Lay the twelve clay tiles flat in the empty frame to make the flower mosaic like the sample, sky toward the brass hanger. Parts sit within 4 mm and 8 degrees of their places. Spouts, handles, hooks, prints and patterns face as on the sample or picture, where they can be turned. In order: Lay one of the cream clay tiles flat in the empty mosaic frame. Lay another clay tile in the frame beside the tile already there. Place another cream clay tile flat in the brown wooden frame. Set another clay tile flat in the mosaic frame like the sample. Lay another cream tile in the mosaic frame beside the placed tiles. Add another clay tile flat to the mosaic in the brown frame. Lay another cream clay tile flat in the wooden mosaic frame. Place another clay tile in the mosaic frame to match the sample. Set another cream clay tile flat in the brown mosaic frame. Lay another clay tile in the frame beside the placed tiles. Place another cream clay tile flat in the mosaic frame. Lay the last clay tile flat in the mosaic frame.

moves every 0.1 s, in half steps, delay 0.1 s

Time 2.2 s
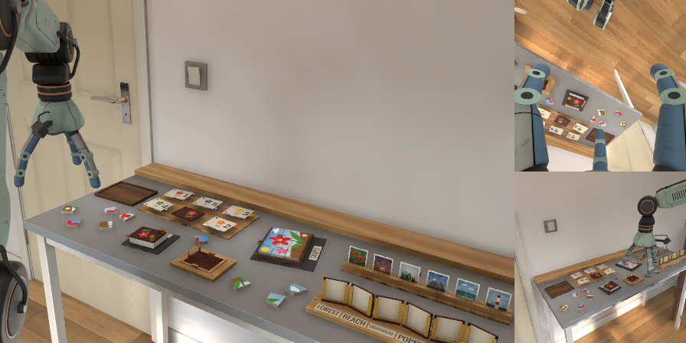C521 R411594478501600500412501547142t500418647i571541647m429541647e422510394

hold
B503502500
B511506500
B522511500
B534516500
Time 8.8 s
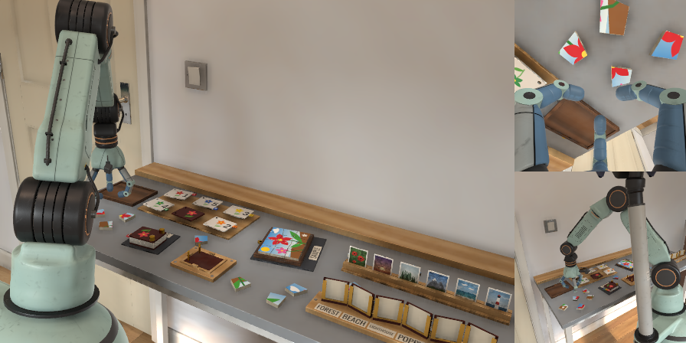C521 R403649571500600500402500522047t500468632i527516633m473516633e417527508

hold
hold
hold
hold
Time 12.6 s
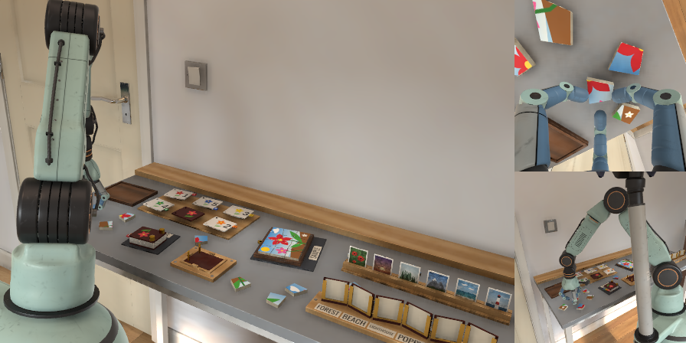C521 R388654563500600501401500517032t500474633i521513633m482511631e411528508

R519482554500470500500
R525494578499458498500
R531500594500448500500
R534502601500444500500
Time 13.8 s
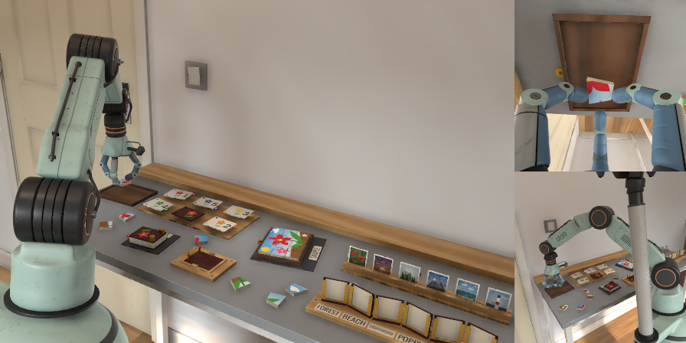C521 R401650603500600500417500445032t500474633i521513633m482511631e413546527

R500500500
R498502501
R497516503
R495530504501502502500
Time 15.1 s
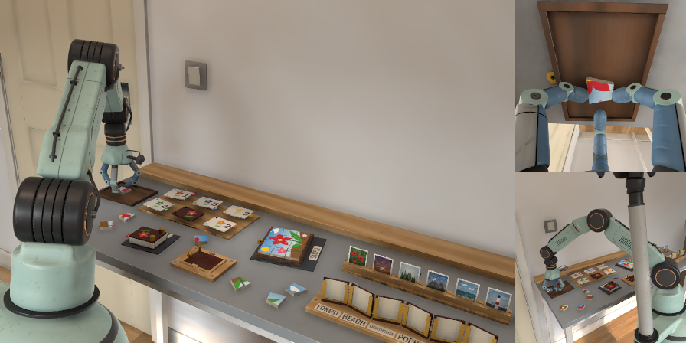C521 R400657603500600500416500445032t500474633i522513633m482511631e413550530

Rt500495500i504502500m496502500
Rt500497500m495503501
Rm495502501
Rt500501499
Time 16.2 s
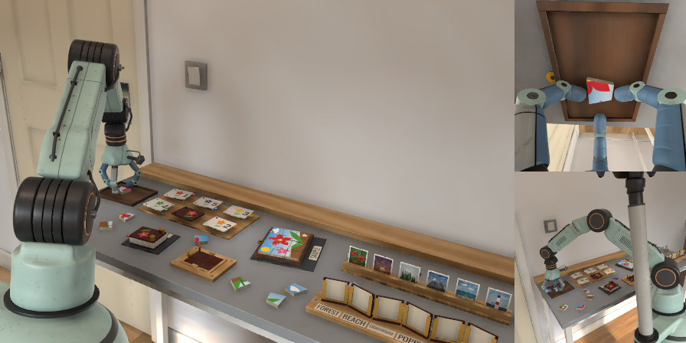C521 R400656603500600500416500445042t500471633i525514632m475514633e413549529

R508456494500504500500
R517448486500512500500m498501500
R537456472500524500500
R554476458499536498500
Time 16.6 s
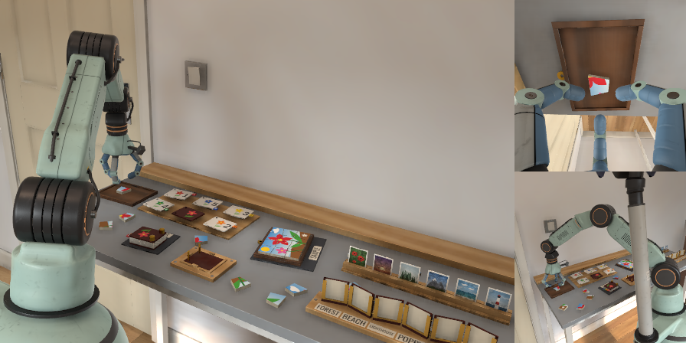C521 R403648601500600501413500451046t500469633i527515633m473515633e414545526

R574490445499548498500
R588498433498556501500
R592498427498560501500
R596498424500564500500
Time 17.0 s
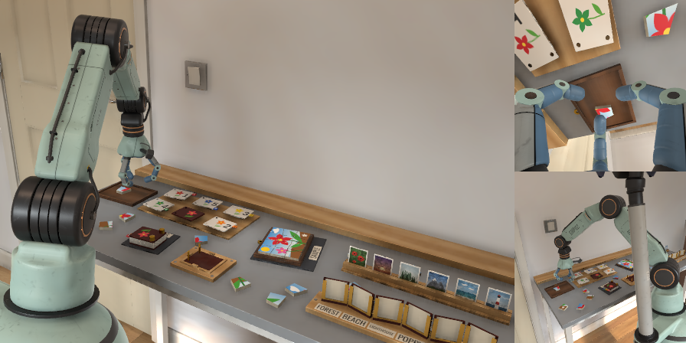C521 R422645587499600501400499491047t500469633i527515633m473515633e423533515

R597500426500564500500
R597500426501562502500
R597500426503562500500
R594500425502564499500
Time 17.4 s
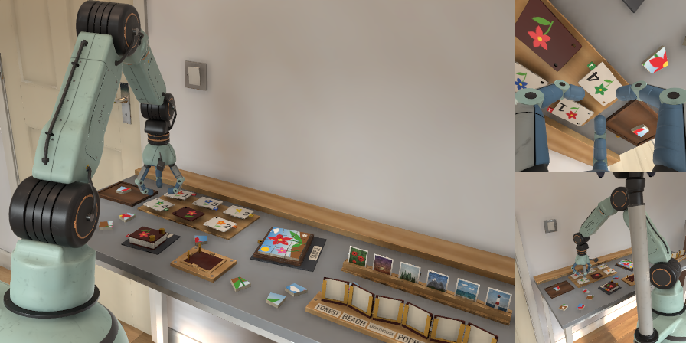C521 R441645572499600503406498533047t500469633i527515633m473515633e429528506

R594500425502564499500
R595500427502562499500
R597500426503562497500
R595500427503562497500
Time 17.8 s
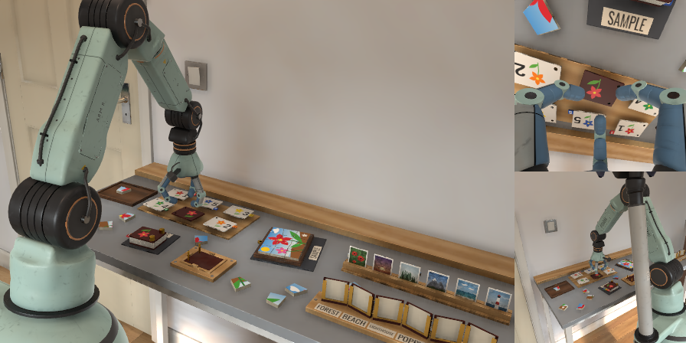C521 R461645556501600505431497573047t500469633i527515633m473515633e435523497

R595500427502562496500
R594500428502562496500
R595500427502564496500
R594500428500562497500
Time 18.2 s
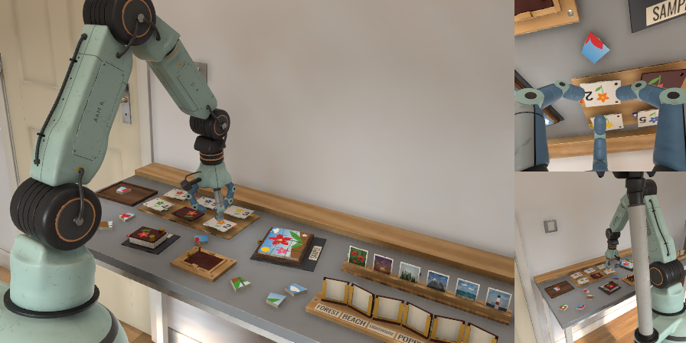C521 R485645538506600506478495598047t500469633i527515633m473515633e441520489

R595500427500562497500
R597502426499562496500
R595500427499562496500
R594500428499562496500
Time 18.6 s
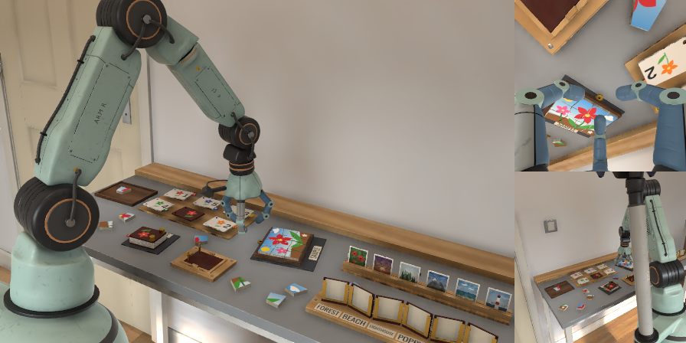C521 R503646524509599504519495598047t500469633i527515633m473515633e446521486

R597500429499564496500
R597500429499564496500
R597502429497562497500
R598502427499562498500
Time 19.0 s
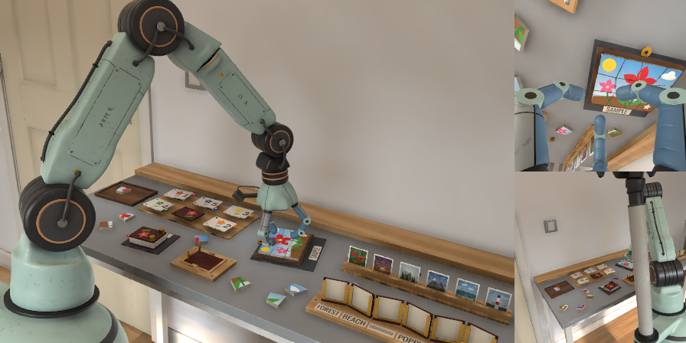C521 R526645505512599498567494574047t500469633i527515633m473515633e458526484

R597500429499562498500
R595500427499562498500
R594502428499562498500
R592504430500560500500
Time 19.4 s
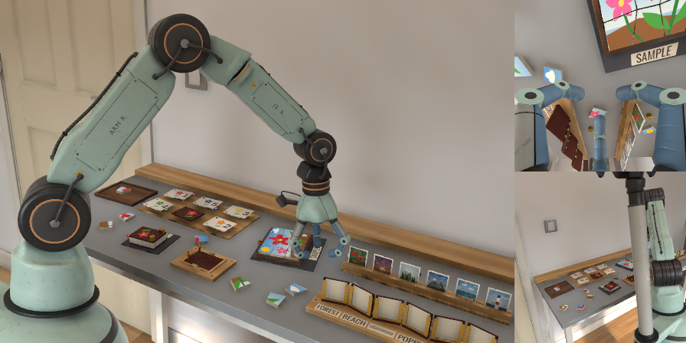C521 R544645491510599493591494541047t500469633i527515633m473515633e468531481

R581512438500552500500
R563522451499542498500
R543524467499530498500
R528520480499518498500
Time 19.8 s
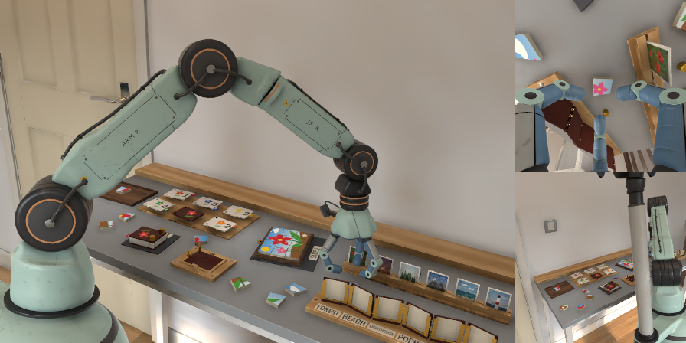C521 R560649479506599489600494505047t500469633i527515633m473515633e481541477

R514510491
hold
hold
hold
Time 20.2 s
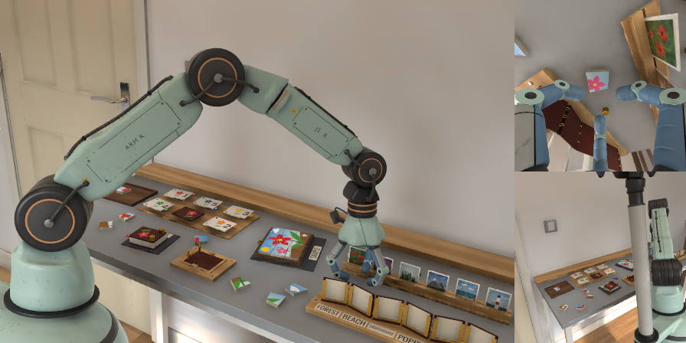C521 R563651477506599489600494500047t500469633i527515633m473515633e484544476

R499508498500498500500i498499499m502499499
R499518496500496500500t500501500i497499499m503498499
R498530494500496500500t500500499i499500500m501499500
R497534497t500501499i498499499m502499499
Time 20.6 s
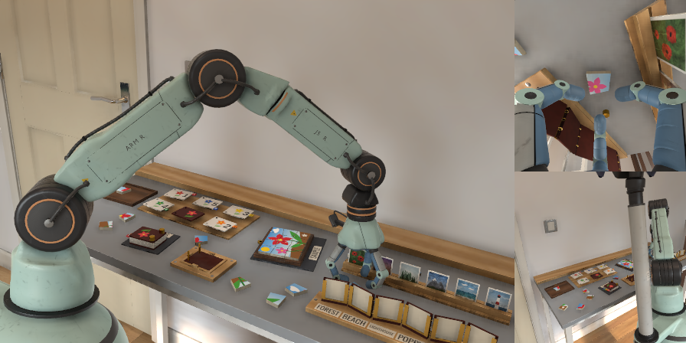C521 R563653476507599489600494502044t500469633i526515632m474514632e485545476

R499528498500498500500t500501500i500500501m500501501
R500514500i498499499m502499499
Rm502499499
R500502500i501500500m499500500
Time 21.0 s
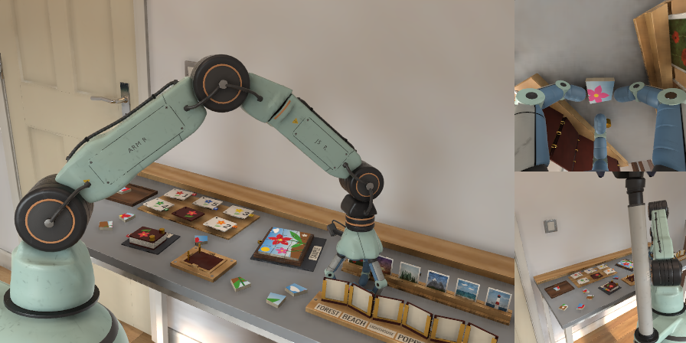C521 R562658476507599489600494504042t500470632i525514632m476514632e486547476

Rt500506500i497498501m503498501
R500500500
Rt500505500m504498501
Rt500499500i500499500m501500500
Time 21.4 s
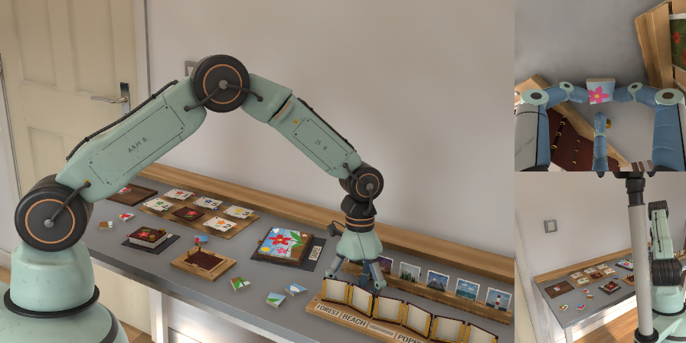C521 R562658476507599489600494504036t500474633i523514633m478512632e487547476

Rt500501498i497498498m502499498
hold
Rt500502499i497498498m502499499
Ri497497499
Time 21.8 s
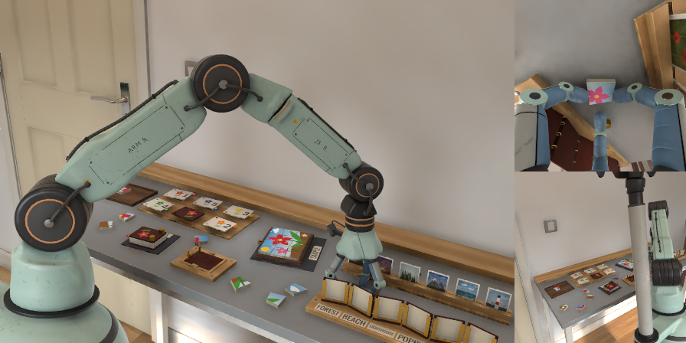C521 R562658476507599489600494504034t500474632i522514632m480512631e486547476

hold
Ri498497499
hold
R500498500
R500488500
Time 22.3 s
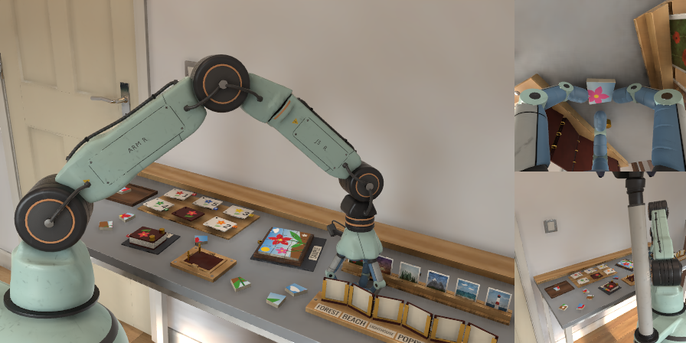C521 R562658476507599489600494504033t500474633i522514633m481511631e486547476

R498474501
R492458506
R483450514500498500500
R463462528500496500500
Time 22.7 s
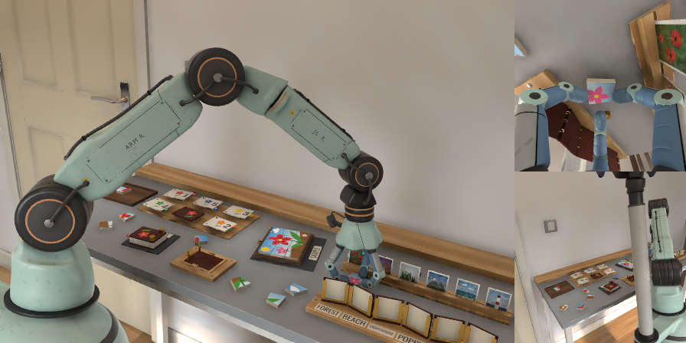C521 R561650478507599489600493504033t500474633i522514633m481511631e482542476

R443480544500494500500
R426492558500492500500
R411498568500492500500
R405500573500492503500i499496498
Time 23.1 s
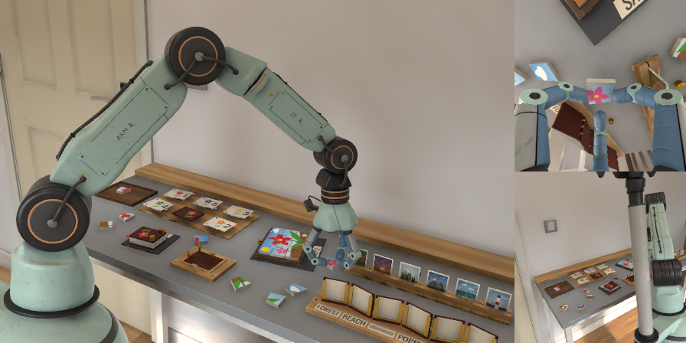C521 R548647487508599489599493509033t500474633i522514633m481511631e475536479

R402500576500490503500
R403500574501490502500
R403500574501492502500
R405500573501492502500
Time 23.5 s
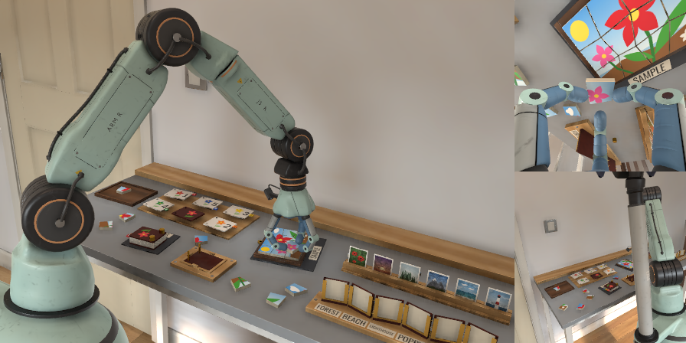C521 R527647504509599490599493516034t500474633i523513632m481511631e462529485

R406500575501490502500
R404500576500490503500
R403500574500490503500
R403500574501490502500
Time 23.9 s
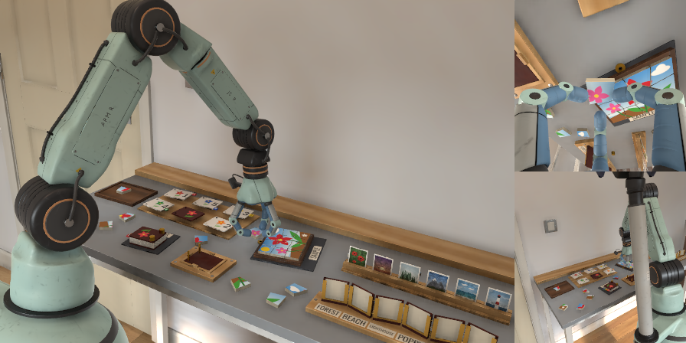C521 R503647522509599490597493524034t500474633i523513632m481511631e449524490

R403500574501490502500
R404500576501492502500
R404500576501492502500
R406500575501490502500
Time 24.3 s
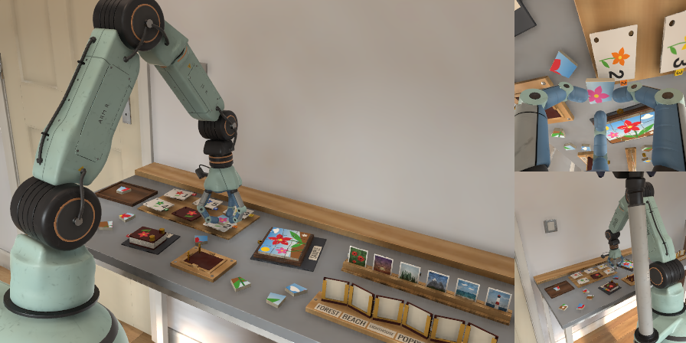C521 R482647539510599491595493530034t500474633i523513632m481511631e441523494

R403500574500490503500
R402500576500490503500
R403500577501490502500
R404500576501490502500
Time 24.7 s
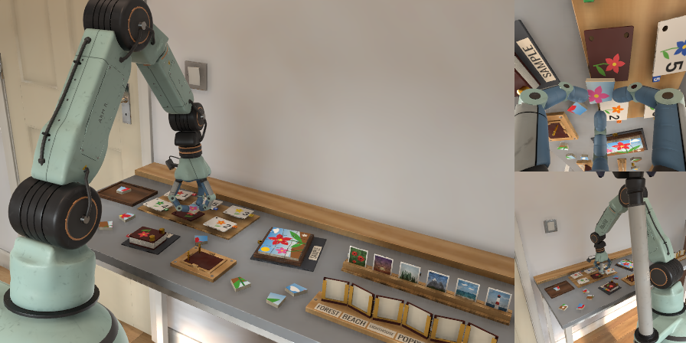C521 R461647555511599492592493537034t500474633i523513632m481511631e435525501

R405502573501492502500
R404502576501490502500
R404500576501490502500
R404500576501490502500
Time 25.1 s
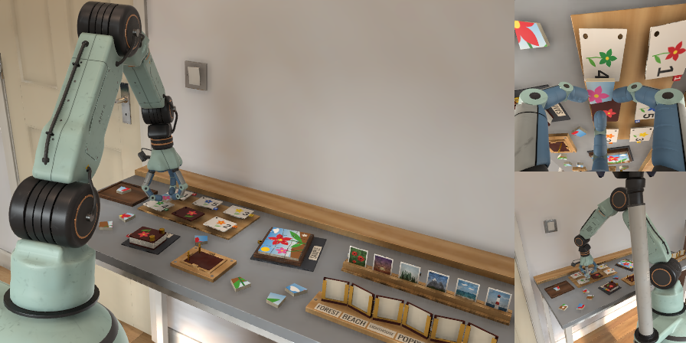C521 R441647571511599493590493544034t500474633i523513632m481511631e428529509

R403500577501490502500
R404500576500490500500
R403500574500490500500
R406502572501492502500
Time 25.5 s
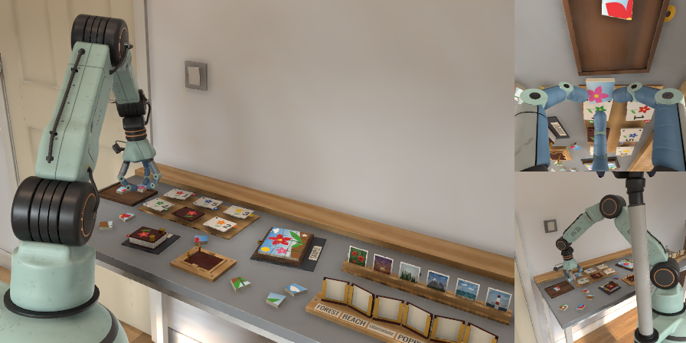C521 R420647588512599493586493550034t500474633i523513632m481511631e419537520

R408502570501492502500
R420510563501492502500
R434520552501492502500
R457522536
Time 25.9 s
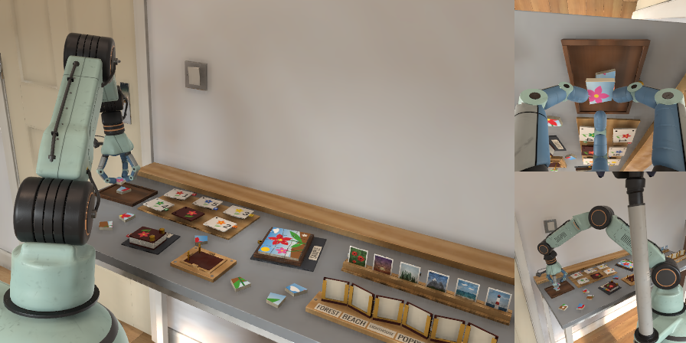C521 R404649600512599494583493555034t500474633i523513632m481511631e412546527

R474520522501498502500
R489510509
hold
R500500500
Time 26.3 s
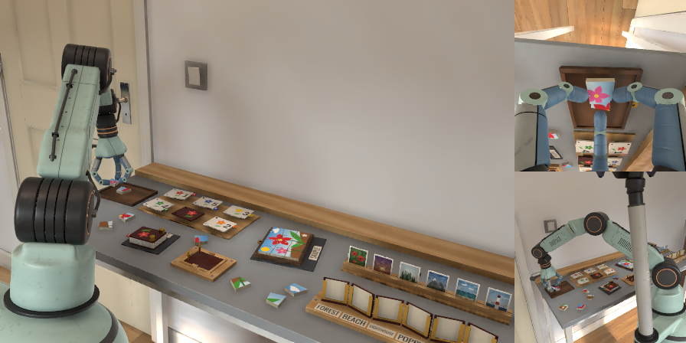C521 R398652604512599494583494556034t500474633i523513632m481511631e408552531

hold
R500502500
R503506500500504500500
R503512500500508500500
R503514500
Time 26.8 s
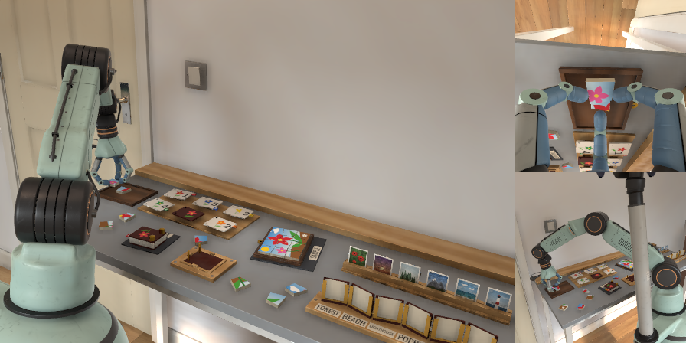C521 R399653604511599494583494555034t500474633i523513632m481511631e408552531

R501512502
R503506500
R503502500
R503502497
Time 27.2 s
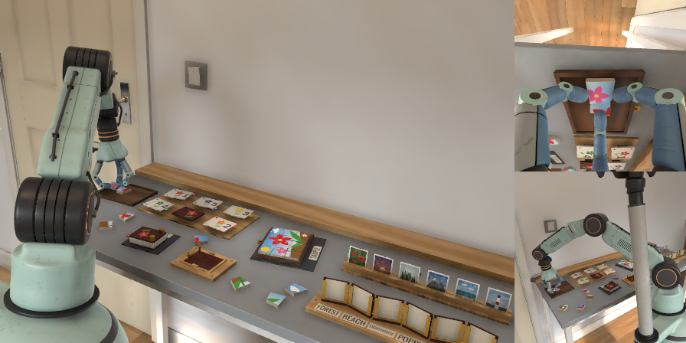C521 R399655604511599494585494553034t500474633i523513632m481511631e408554532

hold
R503504500
R501506502
R500506500
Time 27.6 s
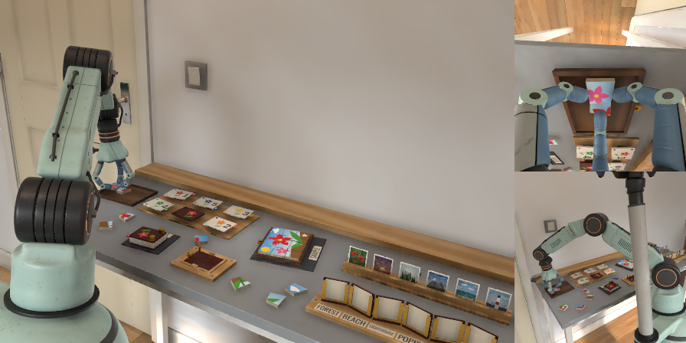C521 R400656604511599494585494553034t500474633i523513632m481511631e408554532

R499504498
hold
R500502500
hold
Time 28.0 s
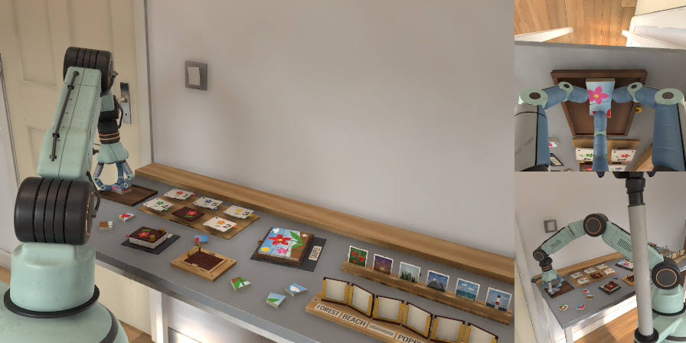C521 R400657604511599494585494553034t500474633i523513632m481511631e408554532

hold
Ri498498499
Rt500501500i499499500
Rt500499500i501501500m499501500
Rt500496500i503502500m497502500
Ri504502500m496502500
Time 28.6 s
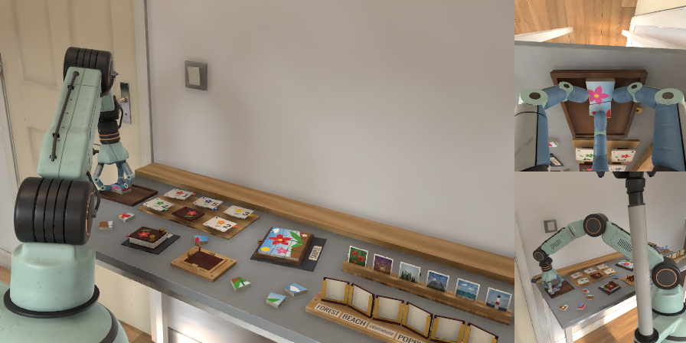C521 R400657604511599494585494553035t500473633i523513632m481511631e408554532

Ri502501500m495503501
Rm496502501
hold
Rm498501501
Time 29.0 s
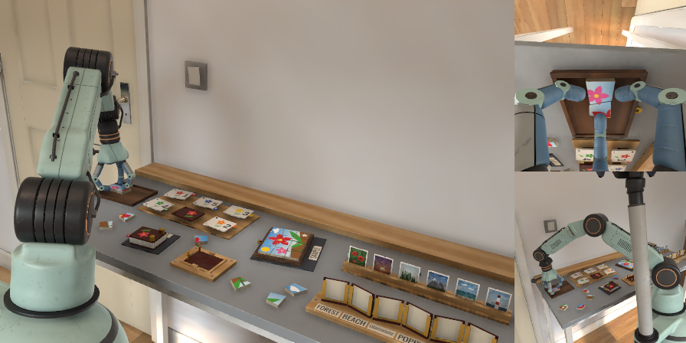C521 R400657604511599494585494553043t500470633i526515632m476514632e408554532

hold
Rt500501500
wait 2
R500486500
R502472499t500498500i501501500m498501500
R509456495500502500500
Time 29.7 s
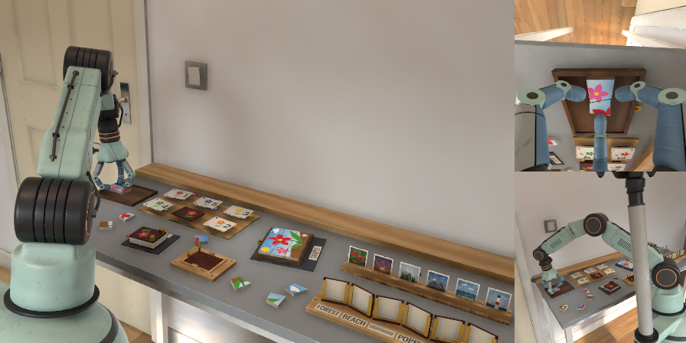C521 R400654604511599494585494553044t500470633i526515632m474515633e409553532

R522448489
R545460476500504500500
R566478464500506500500
R586492453500510500500
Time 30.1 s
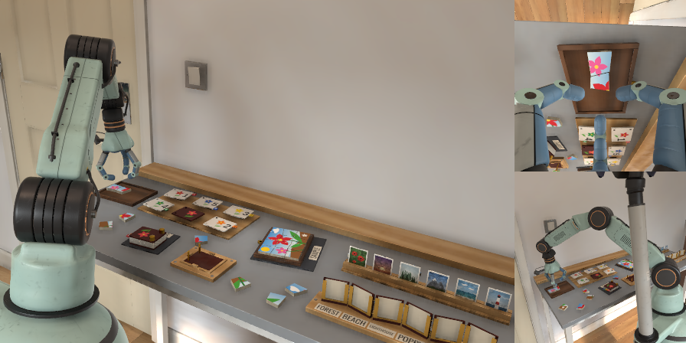C521 R409646599511599494586494550047t500469633i527516633m473516633e414545526

R603498446500510500500
R611500443500510500500
R610500441500512500500
R610500441501512502500
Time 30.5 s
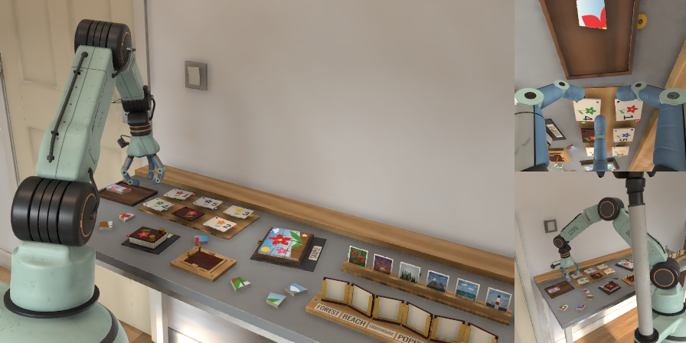C521 R432646587510599494590494543047t500469633i527516633m473516633e424536518

R611500440501510502500
R610498441501510502500
R610500441500510503500
R612500441501510502500
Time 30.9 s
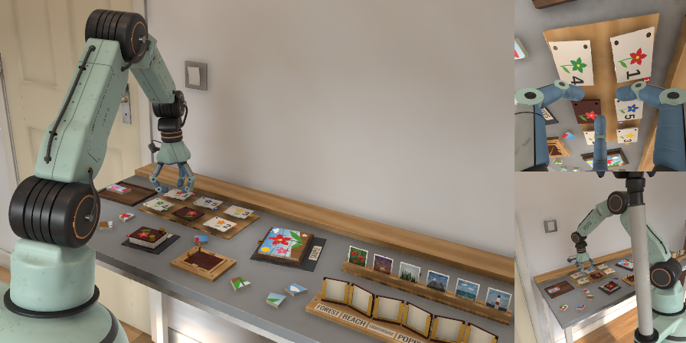C521 R453645575507600495593495537047t500469633i527516633m473516633e432532511

R611500443503512503500
R610500441503512503500
R612500441501510502500
R612500441503510500500
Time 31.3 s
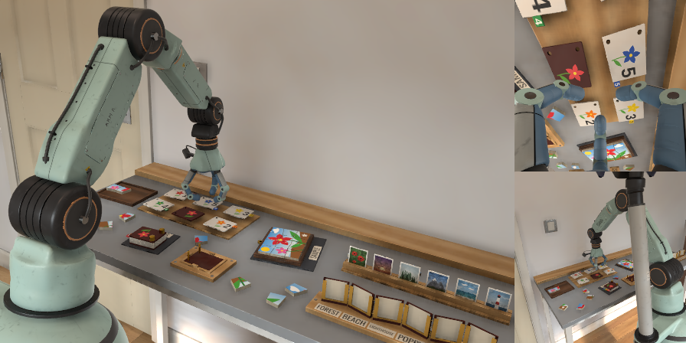C521 R477646562504600496596498529047t500469633i527516633m473516633e441530505

R610500441503510500500
R610500441501510502500
R610500441501512502500
R612500441503512500500
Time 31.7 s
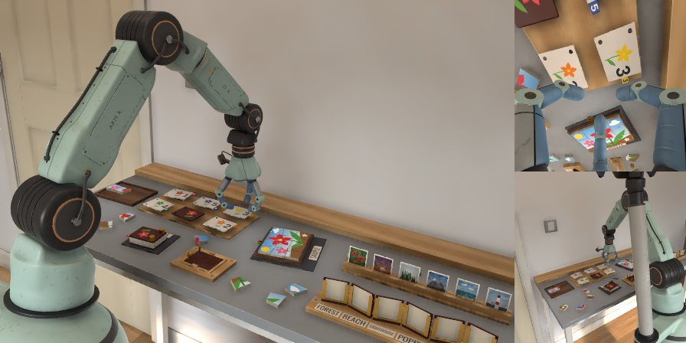C521 R504645548501600498598499520047t500469633i527516633m473516633e453532500

R612500441503510500500
R611500440501510502500
R612500441503510500500
R610500441502510499500
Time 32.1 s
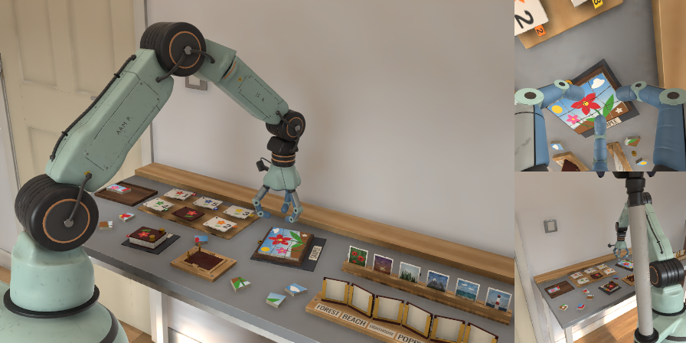C521 R525645537500600499599500513047t500469633i527516633m473516633e462535497

R610500441500512500500
R608500442500512500500
R611502443500510497500
R605506445500510497500
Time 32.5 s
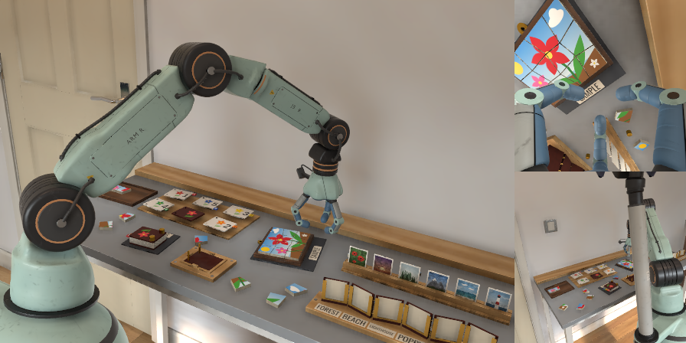C521 R552645522499600500600501504047t500469633i527516633m473516633e479547491

R595510448499508498500
R575524459499506498500
R556534470499506498500
R531532485
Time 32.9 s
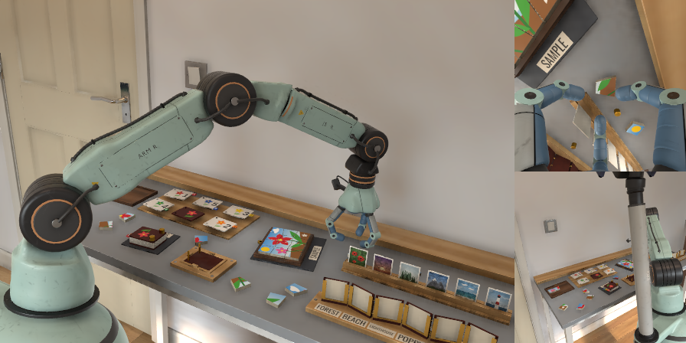C521 R567649514499600500600501499047t500469633i527516633m473516633e489557488

R513524494
R503512500502500499500
hold
hold
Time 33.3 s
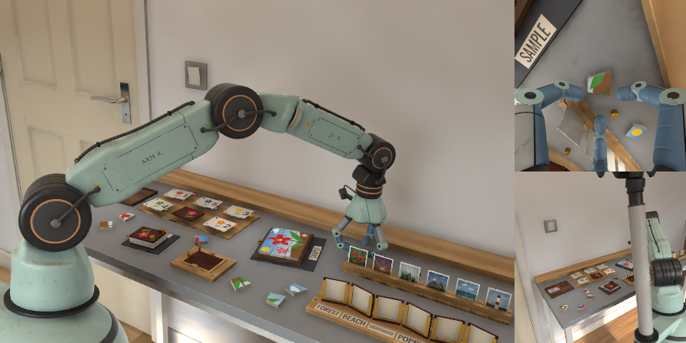C521 R570653512500600500600500498047t500469633i527516633m473516633e492563487

R499506498500502500500
R499512498500504500500
R499520498
R499524498500502500500
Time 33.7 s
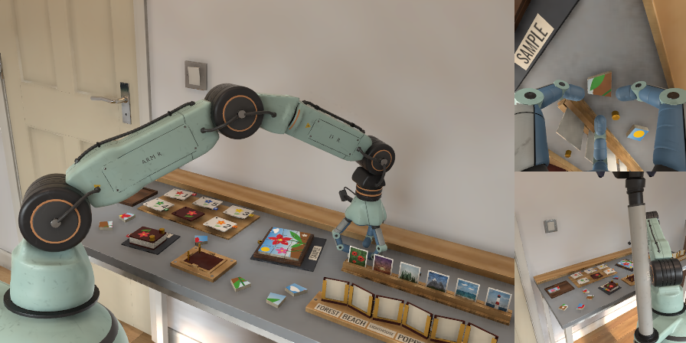C521 R570655512500600500600500496047t500469633i527516633m473516633e492563487

R500520500
R500512500
hold
hold
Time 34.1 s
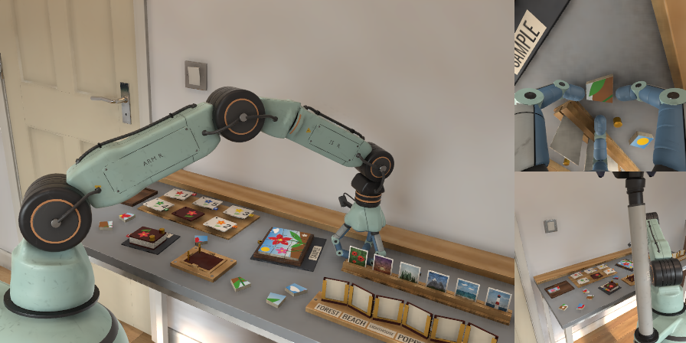C521 R570659512500600500600500496047t500469633i527516633m473516633e493564487

Rt500504500i496497500m504497500
hold
Ri496497500m504498500
Rt500506500i496498500m505498500
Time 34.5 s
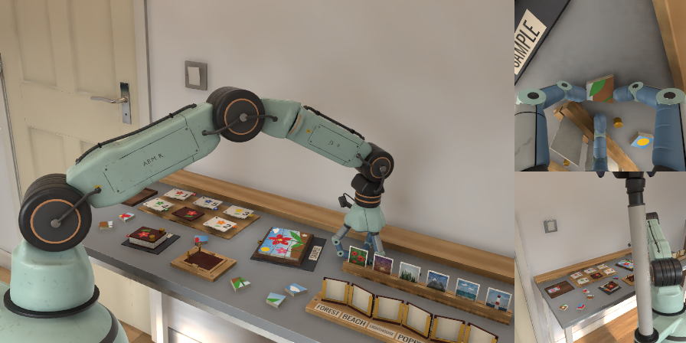C521 R570659512500600500600500496040t500472633i524514633m476514633e493564487

Rt500502499i499499499m501500499
Rt500502499i497498498m502499499
hold
Rt500503499i497496498m502499499
